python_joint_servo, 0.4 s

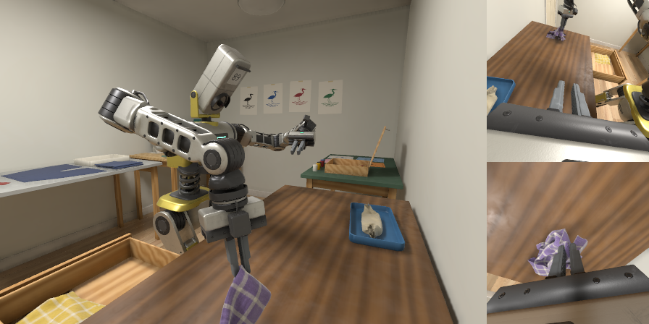R joints -45 118 23 78 -63 63 -141, 472 -499 935, 16 2 -99, 63 76 12, 9. L joints 62 62 -47 112 128 -67 133, 397 123 1078, -1 -88 -48, -100 1 0, 15. Torso joints 380. Base. Camera 666 -860 1203, -46 87 -17, 89 46 0
right.servo_j([-0.777, 2.051, 0.407, 1.357, -1.103, 1.095, -2.464])
right.gripper.move(0.009)
left.servo_j([1.086, 1.079, -0.817, 1.949, 2.240, -1.174, 2.313])
left.gripper.move(0.015)
torso.move(0.380)
base.move(0.000, 0.000, 0.000)

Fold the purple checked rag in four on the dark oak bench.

right.servo_j([-0.673, 2.072, 0.450, 1.289, -0.931, 1.327, -2.393])
right.gripper.move(0.000)
left.servo_j([1.054, 1.075, -0.817, 1.941, 2.250, -1.153, 2.282])
